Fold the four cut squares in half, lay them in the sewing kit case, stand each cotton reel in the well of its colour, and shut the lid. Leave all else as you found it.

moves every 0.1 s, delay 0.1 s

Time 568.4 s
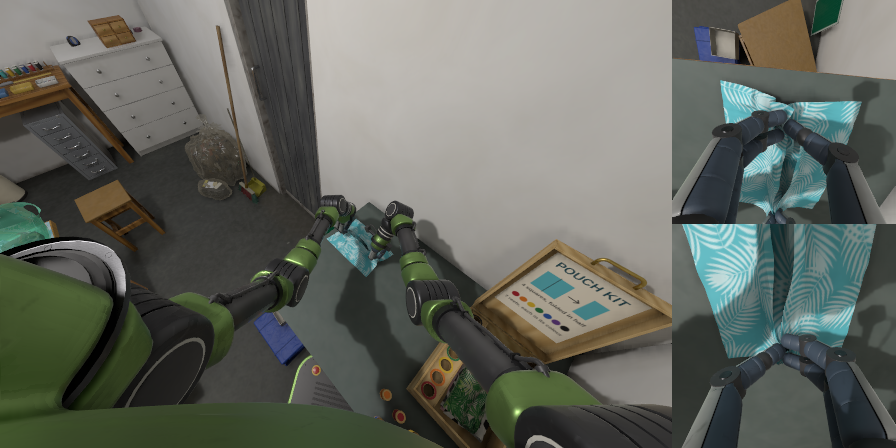C555 R541716362500600500573500568000t500493644i512506645m488505644e555638290 L509716396499600500573500568000t500508645i512495644m488494645e466642304

L500498499
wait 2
R500497499 L500497499
R500492499e500490503 L500492499e500491502
R500484498e500482503 L500484499e500483502
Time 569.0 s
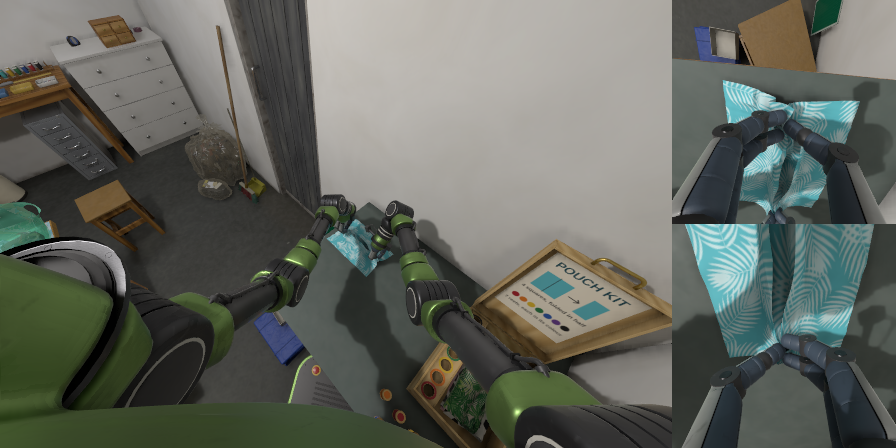C555 R541716362500600500573500568000t500493644i512506645m488505644e555638290 L509715396499600500573500568000t500508645i512495644m488494645e466642304

R500475498e500474503 L500475499e500475502
R500468498e500472502 L500468498e500472502
R500467498e500471502 L500467498e500471501
R499468498e500470502 L500468499e500471502
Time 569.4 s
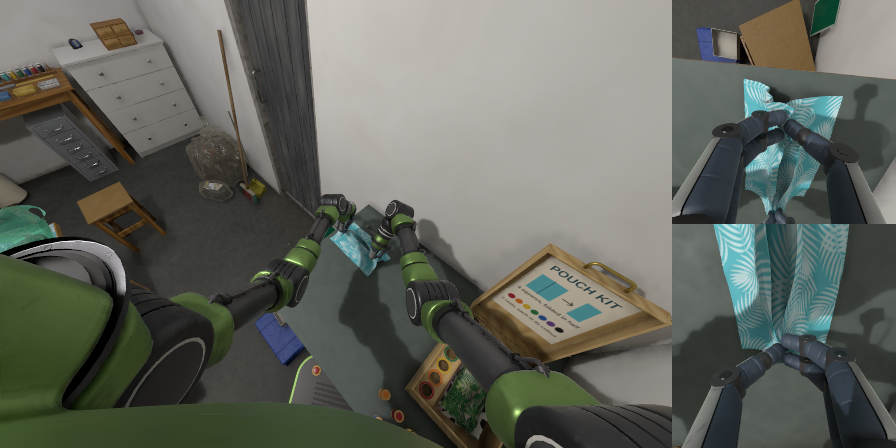C555 R541715362500600500573500568000t500493644i512506645m488505644e555638289 L509715396500600500573500568000t500508645i512495644m488494645e466642304

R499471499e500470503 L500471499e500471503
R500472499e500470504 L500472499e500471503
R500472499e500470504 L500473499e500471503
R500472499e501470504 L500473499e500471503
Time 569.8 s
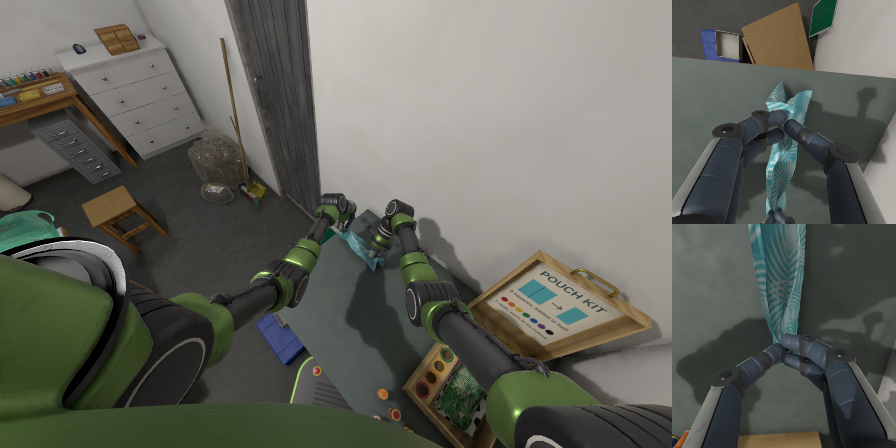C555 R541714362500600500573500568000t500493644i512506645m488505644e555638289 L509714396500600500573500568000t500508645i512495644m488494645e466643304

R500473498e500470504 L500473499e500471503
R500477498e500469505 L500476498e501471503
R500484498e500474505 L500483499e501476504
hold
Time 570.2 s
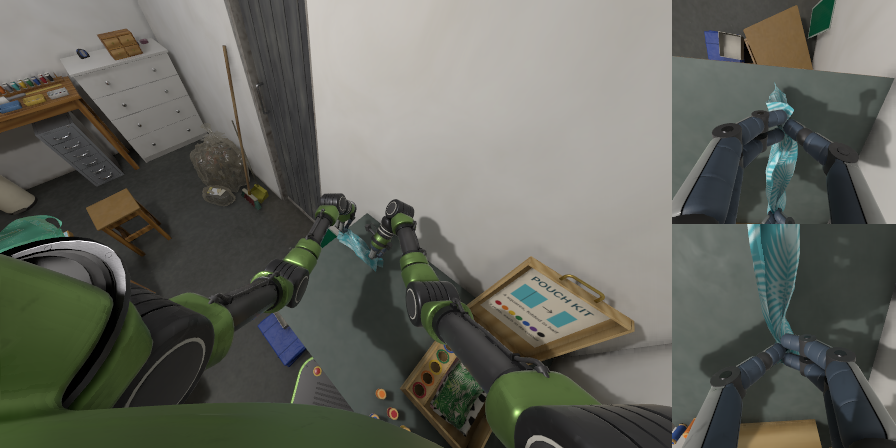C555 R541715362500600500573500568000t500493644i512506645m488505644e555638289 L509714396500600500573500568000t500508645i512495644m488494645e466643304

hold
hold
hold
hold
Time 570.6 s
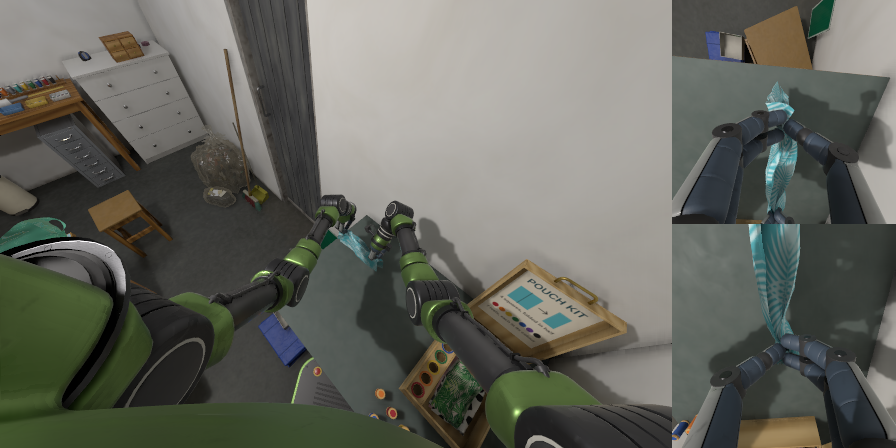C555 R541716362500600500573500568000t500493644i512506645m488505644e555638290 L509716396499600500573500568000t500508645i512495644m488494645e466642304

hold
hold
L499499498
hold
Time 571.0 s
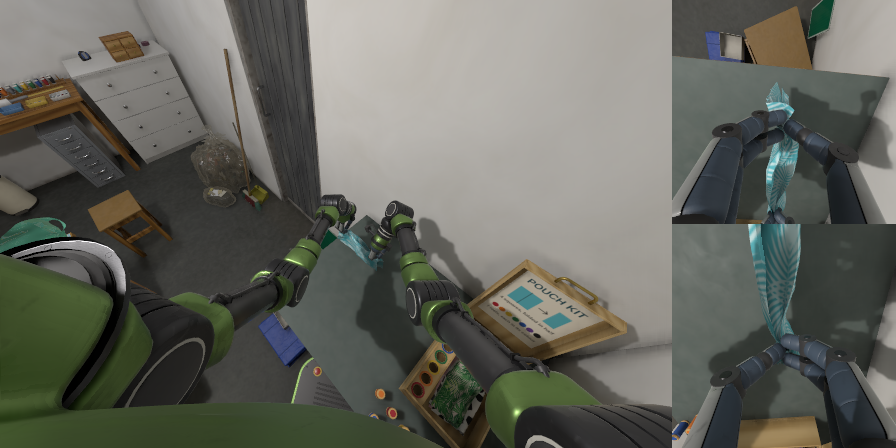C555 R541716362500600500573500568000t500493644i512506645m488505644e555638290 L509716396500600500573500568000t500508645i512495644m488494645e466642304

hold
hold
hold
hold
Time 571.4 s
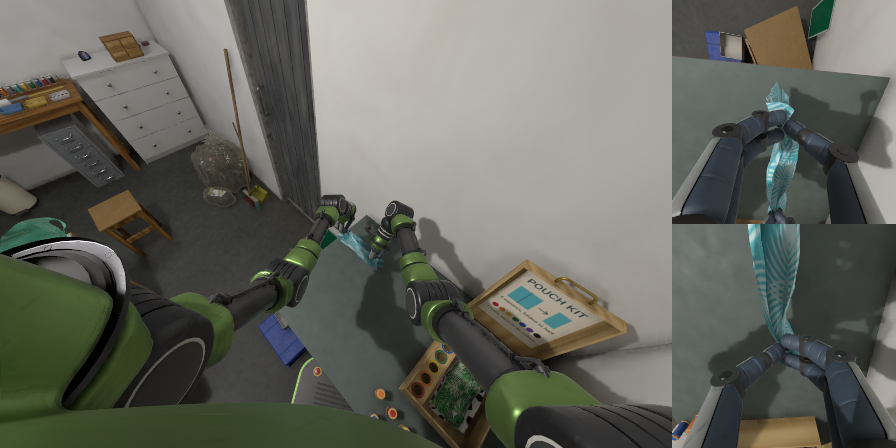C555 R541716362500600500573500568000t500493644i512506645m488505644e555638289 L509716395499600500573500568000t500508645i512495644m488494645e466642304

hold
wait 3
R499499497500501500500 L499499498
R497499496 L498499497500501499500
R493499492500502500500 L496499494500502499500
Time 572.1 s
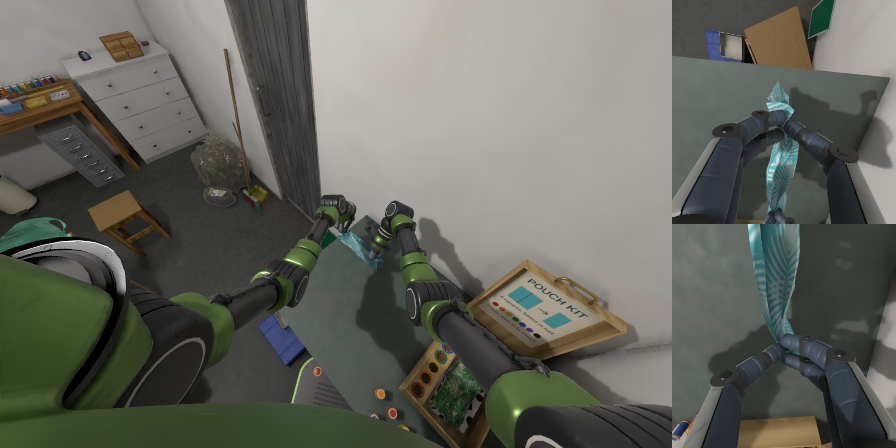C555 R541716362500600500574500568000t500493644i512506645m488505644e555638289 L509716395500600500574500568000t500508645i512495644m488494645e466642304

R490499488500503500500 L494499492500504500500
R486498483500505500500 L492499489500505500500
R483499479500506500500 L489499486500506500500
R479499476500507500500 L488499484500507500500
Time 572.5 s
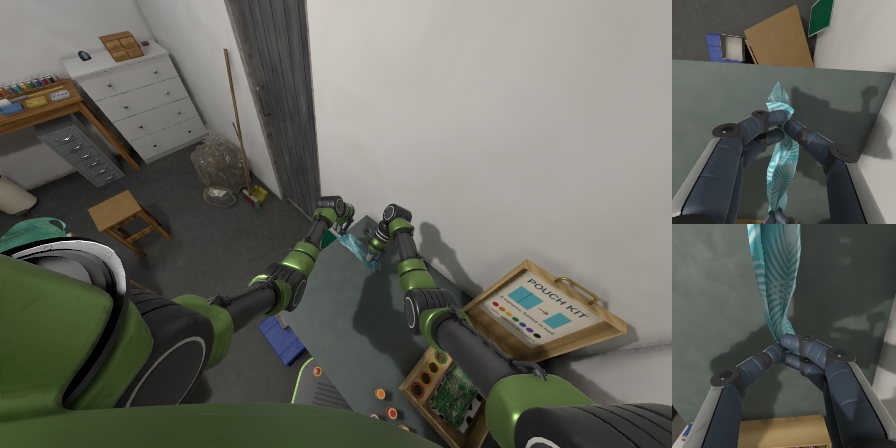C555 R538716358500600500576500565000t500493644i512506645m488505644e554641285 L507716393500600500576500564000t500508645i512495644m488494645e465644302

R477499474500508500500 L486500482500508500500
R476499473500508500500 L486499482500508500500
R475499473500508501500 L486499481500508500500
R475499473500508501500 L486499482500508500500
